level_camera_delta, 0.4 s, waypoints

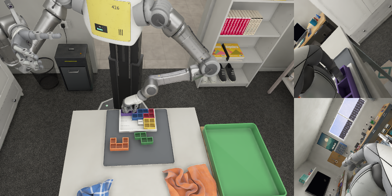R -278 412 504, 96 -14 -23, -23 4 -97, 104, tips 9 -10 133, 25 112 135, 7 113 135, -11 113 131. L -42 1052 704, -5 98 -19, 99 7 11, 19, tips 15 -26 134, 16 -75 135, 7 -49 68, -11 -47 60. Base. Camera 1087, 5 79 61, 100 -6 0

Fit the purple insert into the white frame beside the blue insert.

R500500500500500500500 L500501500500500500506t499504500i500495500m500501500r500500500 B500500500
